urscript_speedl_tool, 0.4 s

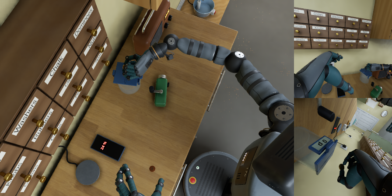R -151 978 466, -95 24 18, -16 7 -98, 8, tips 17 30 106, 18 63 108, 6 44 68, -10 41 59, -22 41 54. L -51 774 30, -4 61 79, 86 42 -28, 96, tips 15 12 123, 21 -106 124, 4 -106 125, -13 -107 122, -28 -104 102. Camera 1170, -5 95 32, 100 5 0

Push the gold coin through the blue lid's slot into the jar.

speedl(in_tool([0.008, 0.001, 0.003, -0.01, 0.00, 0.00]), a=5) # right
rq_move(240) # right
set_thumb([0.000, 0.000, 0.000]) # right
set_index([0.000, 0.000, 0.000]) # right
set_middle([0.000, 0.000, 0.000]) # right
set_ring([0.000, 0.000, 0.000]) # right
set_little([0.000, 0.000, 0.000]) # right
speedl(in_tool([0.000, 0.000, 0.000, 0.00, 0.00, 0.00]), a=5) # left
rq_move(0) # left
set_thumb([0.000, 0.000, 0.000]) # left
set_index([0.000, 0.000, 0.000]) # left
set_middle([0.000, 0.000, 0.000]) # left
set_ring([0.000, 0.000, 0.000]) # left
set_little([0.000, 0.000, 0.000]) # left
